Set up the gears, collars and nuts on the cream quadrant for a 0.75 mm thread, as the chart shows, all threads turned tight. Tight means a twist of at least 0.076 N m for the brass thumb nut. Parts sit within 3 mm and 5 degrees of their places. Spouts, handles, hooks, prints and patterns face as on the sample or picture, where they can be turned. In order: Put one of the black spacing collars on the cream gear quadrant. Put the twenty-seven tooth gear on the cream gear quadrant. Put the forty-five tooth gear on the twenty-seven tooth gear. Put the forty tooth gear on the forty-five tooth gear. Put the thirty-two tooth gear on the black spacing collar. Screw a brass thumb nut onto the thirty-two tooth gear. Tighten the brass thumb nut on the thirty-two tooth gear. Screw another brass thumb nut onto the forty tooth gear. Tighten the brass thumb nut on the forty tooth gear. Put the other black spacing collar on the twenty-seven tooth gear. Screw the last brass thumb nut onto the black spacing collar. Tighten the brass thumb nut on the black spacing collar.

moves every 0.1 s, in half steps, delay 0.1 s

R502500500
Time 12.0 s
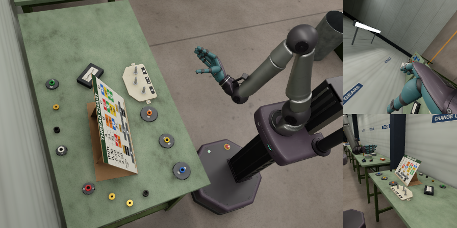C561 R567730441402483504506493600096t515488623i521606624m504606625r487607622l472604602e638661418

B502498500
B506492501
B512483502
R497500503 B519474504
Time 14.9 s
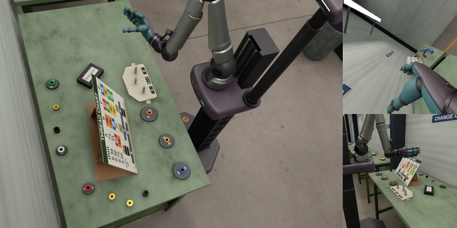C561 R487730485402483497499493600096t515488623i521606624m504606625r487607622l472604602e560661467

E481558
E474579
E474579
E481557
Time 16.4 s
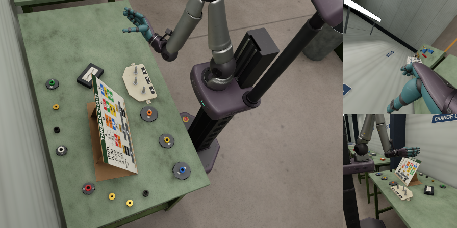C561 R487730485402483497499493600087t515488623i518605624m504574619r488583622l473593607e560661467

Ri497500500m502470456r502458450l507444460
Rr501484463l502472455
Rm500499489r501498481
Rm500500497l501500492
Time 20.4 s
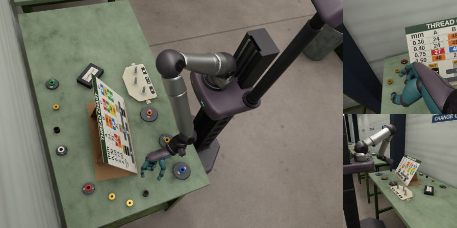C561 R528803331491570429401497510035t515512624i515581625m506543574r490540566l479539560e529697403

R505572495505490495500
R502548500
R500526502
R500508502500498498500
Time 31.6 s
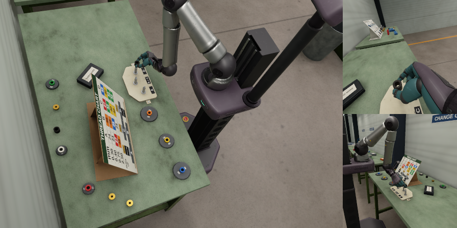C561 R505807488431572504506500600013t517526624i515562626m507545562r490543556l478541551e533689479

R500514500
R500522500
R498524500
R500526500
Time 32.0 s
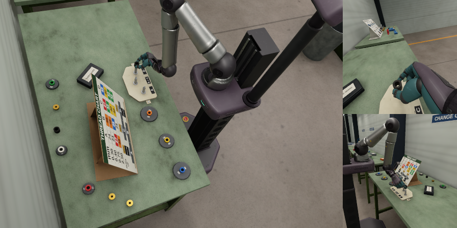C561 R505811488431572504506500600013t517526624i515562626m507545562r490543556l478541551e530692480

R500526500
R502532500t500515496
R502536500
R502540500
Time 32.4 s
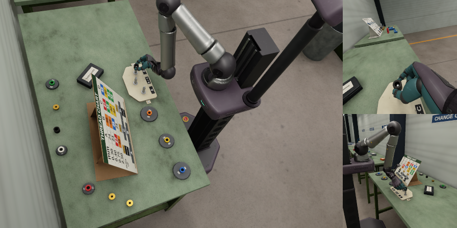C561 R505816488431572504506500600013t516526624i515562626m507545562r490543556l478541551e528698481

R502542498
R502538498
R502530498
R502524500
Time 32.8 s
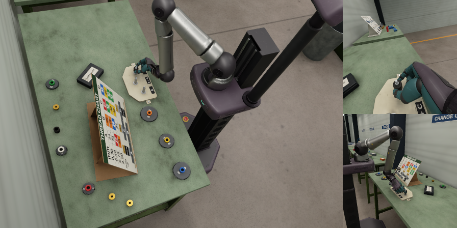C561 R505822488431572504506500600013t515526624i515562626m507545562r490543556l478541551e524705482

R504520501
R504514501
hold
hold
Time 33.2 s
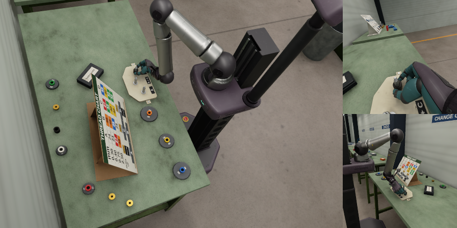C561 R505825488431572504505500600013t515526624i515562626m507545562r490543556l478541551e523709483

hold
R502498498t501511498i502489497
Rt500504499i500496499
R502496498t500499500i500501500
Rt500497500i500503500
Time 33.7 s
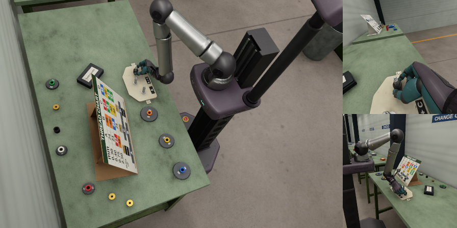C561 R505825488431572504506500600014t515525624i515563626m507545562r490543556l478541551e523709482

Rt500495500i500504500
R502494500t500494500i500510499m500499505r500498504l500500503
R502480500t500498500i500507499m500499504r500499503l500499503
R502464500t500501500m500500506r500498507l501497504
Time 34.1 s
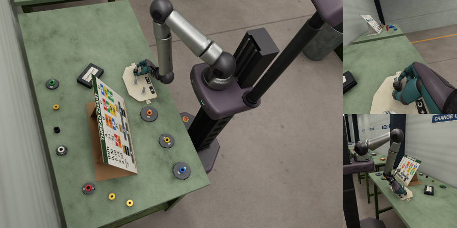C561 R505825488431572504505500600023t515520624i515570625m507544565r490542558l478541553e524707482

R502448500m500500506r500499504l501498505
R502438500m500500506r500500504l500500503
R502440500m500500505r500500502l500501503
R502448498r500500502l501500502
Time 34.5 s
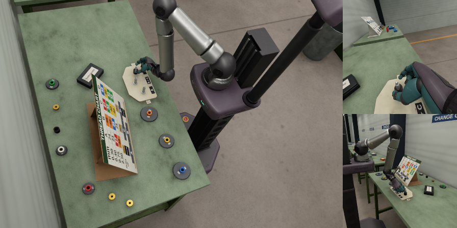C561 R505817488431572504506500600022t515521624i515572625m507544572r490541563l478539558e528697481

R502466498l501500501
Rr500500502l501500501
R502492500r500499501
Rr500499501
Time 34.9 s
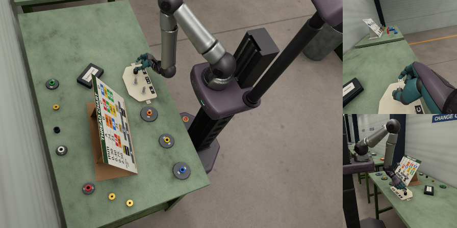C561 R505811488431572504506500600022t515521624i515572625m507544574r490541565l479539559e530693480

hold
hold
Rt500499501i500501501
Rt499492502i501509502m499501510
Rt499481502i503519502m498510532
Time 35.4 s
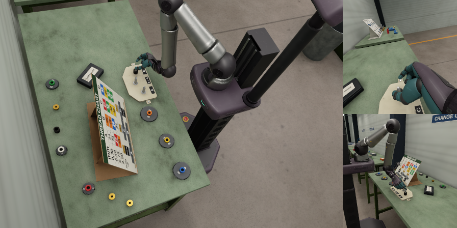C561 R505811488431572504506500600026t515519625i515576626m506544577r490540566l479539560e530692480

Rt500473499i505524500m497542547
Rt501476497i506520498m500557538
Ri506514497m502544516
Rt500493498m503525502
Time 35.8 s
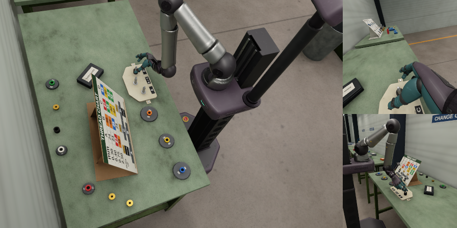C561 R505811488431572504506500600094t515490624i522602625m505596626r490540566l479539560e530692480

Rm501511499
hold
R498490489500496500500t500511501i500488501m500489500
R492474474500490498500m500488500
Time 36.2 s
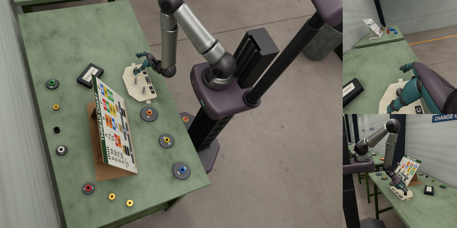C561 R505811488431572504505500600096t515491624i524602625m506603625r490540566l479539560e530692479

R484454451503480496500t500514501i500488500m500488500
R476432427505470495500t500512500i500490500m500488500
R469420410507464493500t500512500i500489500m500488500
R464412399508460491500t500511500i500489500m500488500e563402429
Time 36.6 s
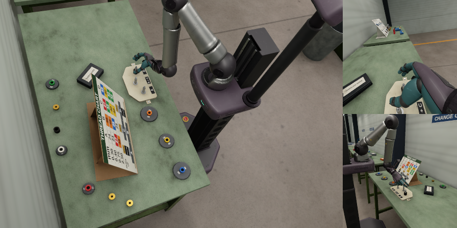C561 R501802478433574496491498600063t515508624i524586626m506586626r490540566l479539560e534682472

R463410396510458491500t500505500i500499500m500499500
R463410394510458489500t500502500i500497500m500497500
R461412392510458489500t500501500
R460412390512458488500t500506499i499494499m500494499r500500498l500500498
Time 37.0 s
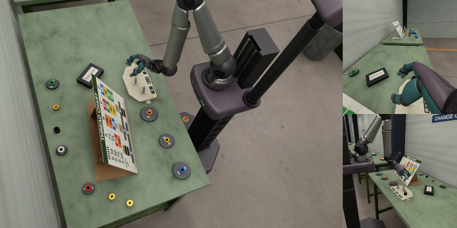C561 R495788460440578485468494595052t515513625i524580626m506580626r490540566l479539560e547666460

R458414389514458486500t500502500i500499500m500498500r501500500l500499500
R458416389517458485500r500500501
R456422387517458485500m500501500r500500501l500500501
R455424383519460483500t500499500m500501500
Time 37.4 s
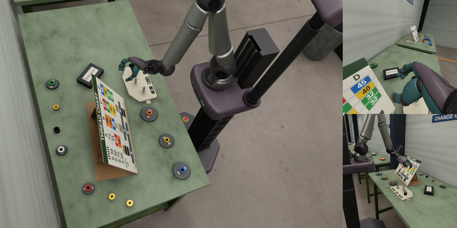C561 R488774442451585480447489584048t515515624i524579626m506578625r490540566l479539560e562656449

R451430380521460481500
R450434376522462479500
R450442374522464479500
R451450370522468477500e476508486
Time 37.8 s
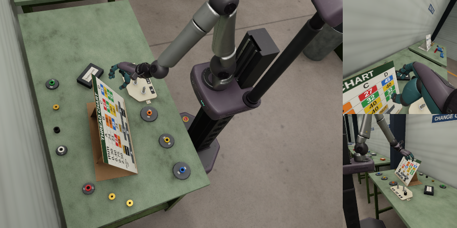C561 R480764422464592481429487569049t515515624i524579626m506579625r490540566l478539560e568653443

R451460368520472479500
R451468368518474479500
R451476368515478480500
R453480370513482484500
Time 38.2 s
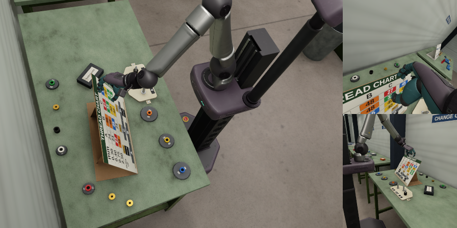C561 R472758400478597487418489556049t515515624i524579626m506579625r490540566l478539560e559657440

R459486384510488488500
R470492404508492491500
R481496434505494495500
hold
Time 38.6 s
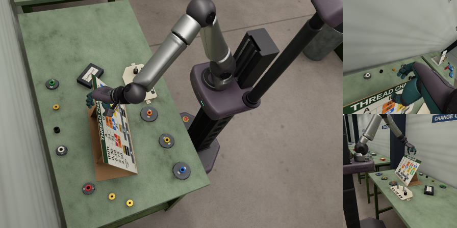C561 R467757383485599491414491551049t515515624i524579626m506579625r490540566l478539560e549663434

hold
R500498500500500500500
hold
hold
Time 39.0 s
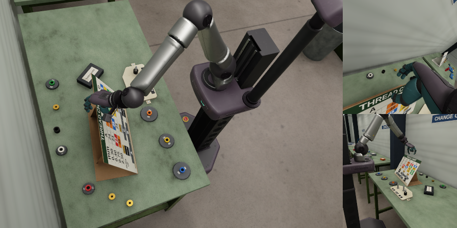C561 R466756381486599492414492550049t515515624i524579626m506579625r490540566l478539560e548664433

R491500480
R481502458500498500500
R468510426500496498500
R461516404
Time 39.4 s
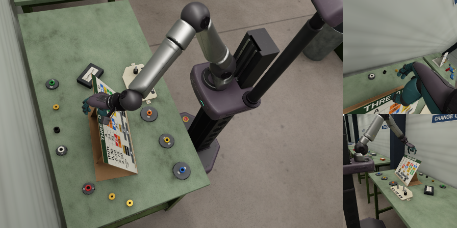C561 R463757376486599492414492550049t515515624i524579626m506579625r490540566l478539560e544667430

R460526388503494496500
R465536383503492496500
R477550385503490494500
R486564390503490494500
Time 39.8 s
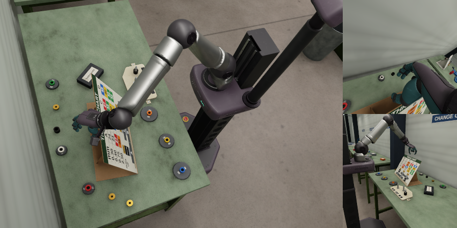C561 R457762357489599493412493546049t515515624i524579626m506579625r490540566l478539560e535679418

R491576395505492495500
R490586401
R490592405503498496500
R491598411503500494500
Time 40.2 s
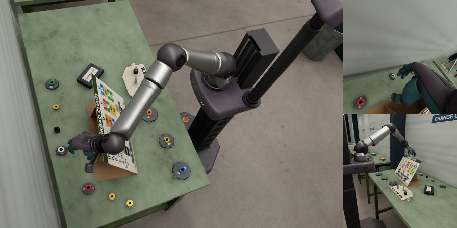C561 R455776339492600495410495543049t515515624i524579626m506579625r490540566l478539560e529695404

R495602420503498494500
R502610429503496494500
R509616445503492494500
R517622460503488494500
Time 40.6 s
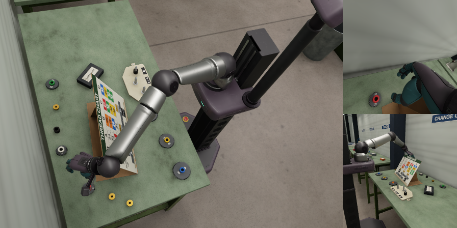C561 R455794327496600497409498541049t515515624i524579626m506579625r490540566l478539560e528715391

R524620476503484494500
R526616488503484494500
R525598498503486496500
R518576501
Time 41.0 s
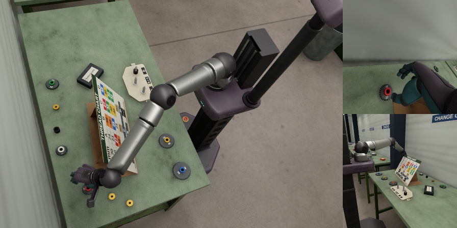C561 R459813323500600500406500533049t515515624i524579626m506579625r490540566l478539560e529727388

R512546502500494500500
hold
hold
hold
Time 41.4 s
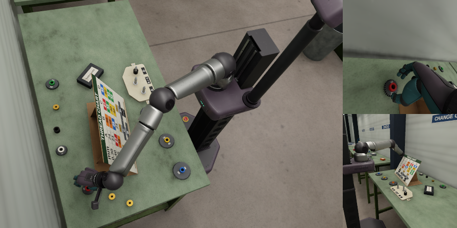C561 R460819323500600500405500531049t515515624i524579626m506579625r490540566l478539560e529729387

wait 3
R501496504
R501496506
hold
hold
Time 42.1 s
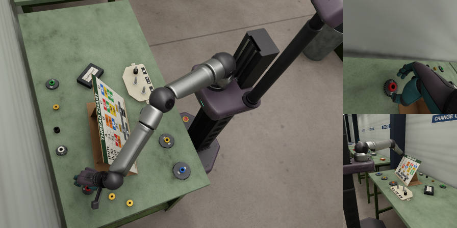C561 R460819324500600500405500531049t515515624i524579626m506579625r490540566l478539560e528729387

hold
hold
R502516502t500505500i500495500m500495500
R504532503
R504544503t500505500i500494500m500495500
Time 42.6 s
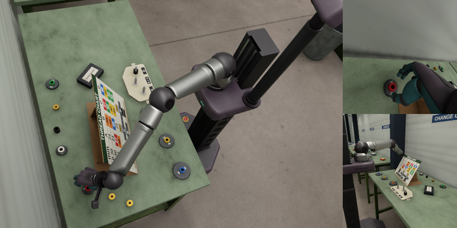C561 R460821324500600500405500531042t515518624i524575626m506575625r490540566l478539560e528731387

R502542502500500500500t500504500i500494500m500495500
R501530504t500504500i500494500m500495500
R501518504t500504500i500494500m500495500
Rt500504500i500494500m500495500
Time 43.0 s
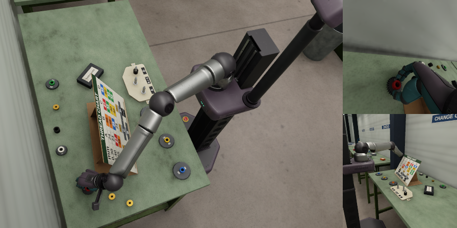C561 R460827324500600500405500531031t515523624i524568626m506569625r490540566l478539560e529735386

R502502502t500504500i500494500m500495500
R502504502t500505500i500494500m500495500
R502506502t500502500i500494500m500495500
Rt500499500i500499500m500495500
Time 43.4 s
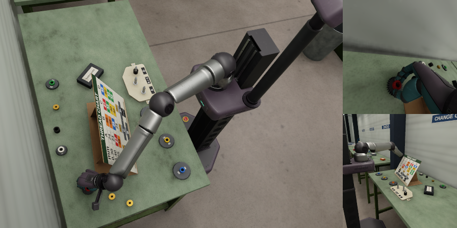C561 R460827324500600500405500531023t515525625i524563626m506563625r490540566l478539560e529736386

Rm500495500
Rt500507499i499495499m500498499
Rt501517496i499491497m500495497r500501498l500500498
Rt502527492i498486495m500491495r500500497l501500497
Rt503529491i498485495m499489495r500500497
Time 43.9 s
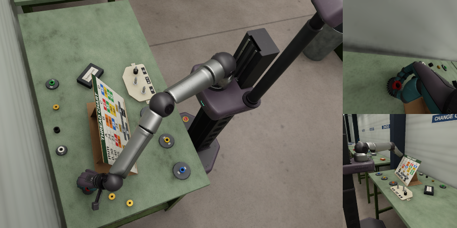C561 R460827324500600500405500531020t515526624i524561626m506561625r490541564l479539558e529736386

R508494499t503527491r500500497l501501497
R517472495m499489495r500500497
R537448484r500500497l500500498e510446491
R565426472500502500500i496484494r500500497l500500498
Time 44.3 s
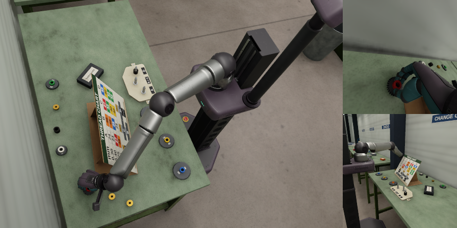C561 R462825323500600500405500531018t515528624i526561626m505561625r490540561l479540555e529733386

R591420463
R611424458t504525491r500501497l500501498
R620430461500502500500
R626432473500504500500
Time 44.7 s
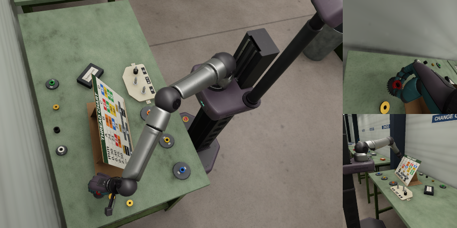C561 R478813316500600500405500532018t515528624i525561626m505560625r490541557l479541552e534719383

R629436493r499501499l500501499
R629438520
R619446550500502498500
R606452581500504498500r500501499
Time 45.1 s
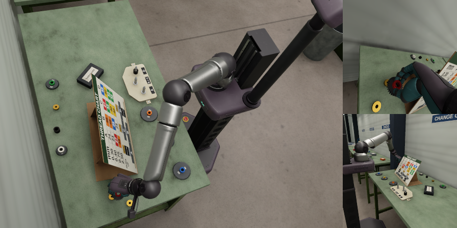C561 R499803317500600500406500533018t515528624i525561626m505560625r490542557l478542552e539704384

R588462606
R573468624
R554476635502504498500e515412567
R537484642
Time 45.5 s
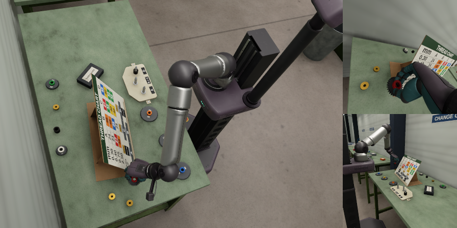C561 R512798334500600499406500535018t515528624i525561626m505560625r490542556l478542551e541688394

R520492647
R511498650500502500500
R507502649500502500500
R507504649i496483493l500500499
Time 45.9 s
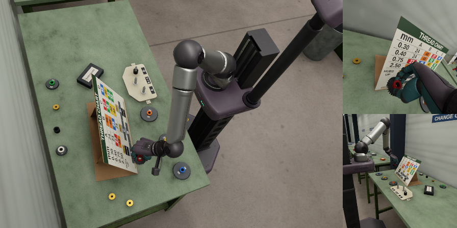C561 R514797358500600500407500536018t515528624i525561626m505560625r490542556l478542551e543677406

R505504649
R503504649500502498500
R503504649
R503506649
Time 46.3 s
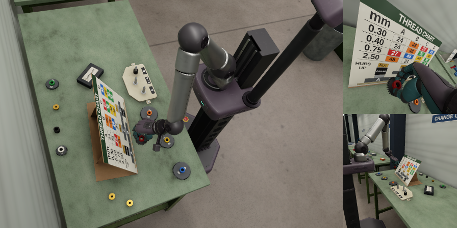C561 R515798382500600500407500537018t515527624i525561626m505560625r490543556l478542551e546669417

R505506649500502500500
R505508649
R503508649502502500500
R503508649502502500500
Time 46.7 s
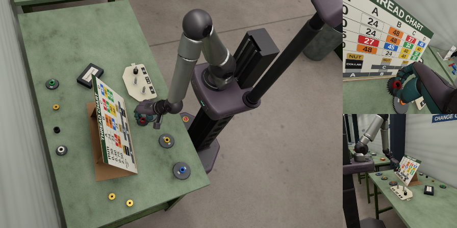C561 R515800406500600500407500538018t515527624i525561626m505560625r490543556l478542551e548665427

R504508647
R504510647500502500500
R506512645e490500585
R504514643e488506595
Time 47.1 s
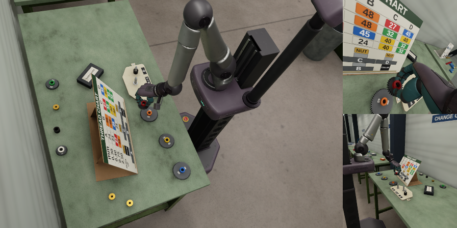C561 R515801429500600500408500539018t515527624i525561626m505560625r490543556l478542551e548664438

R506514633e488510595
R504514618e493510588
R505514600
R505518582
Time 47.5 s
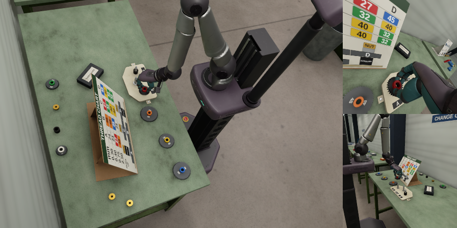C561 R516804450500600500408500539018t515527624i525561626m505560625r490543556l478542551e546665453

R502516559
R502512535
hold
R501500504500502500500
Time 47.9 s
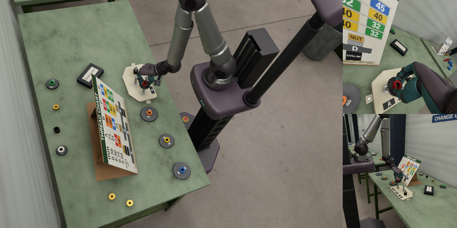C561 R516806457500600500408500539018t515527624i525561626m505560625r490543556l478542551e545668460

Ri496482493m501490496r500501500
hold
hold
hold
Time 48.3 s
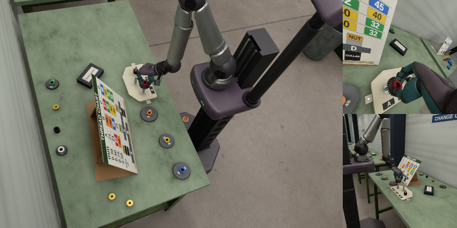C561 R516806457500600500408500539019t515527624i525561626m507560625r490543556l478542551e545668460

hold
hold
R500500498
hold
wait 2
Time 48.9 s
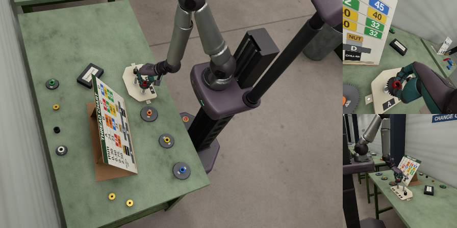C561 R515806457500600500408500539019t515527624i525561626m507560625r490543556l478542551e544668459

hold
R506504501500512500500
R508512503500522500500
R506518501500522500500
R504522501500514500500
